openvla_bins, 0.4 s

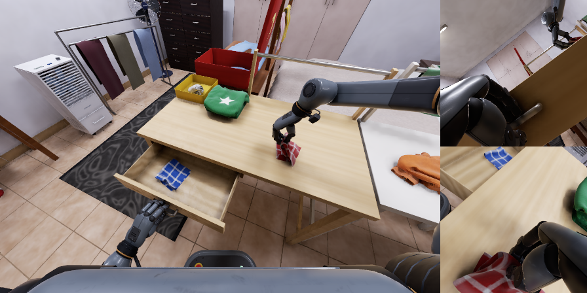R 267 -19 623, 32 75 58, -85 -5 52, 0, tips 17 44 121, 25 59 124, 6 57 124, -13 53 121. L -219 251 586, 36 -20 91, -23 93 29, 22, tips 17 -27 124, 25 -66 125, 6 -66 125, -14 -66 121. Base. Head 0 50. Camera 1311, 0 -64 -77

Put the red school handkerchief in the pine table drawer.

144 135 126 128 128 128 0 128 128 128 128 128 128 128 128 128 128 128 128 128 128 128 128 128 128 60 128 128 128 128 128 128 128 128 128 128 128 128 128 128 128 128 128
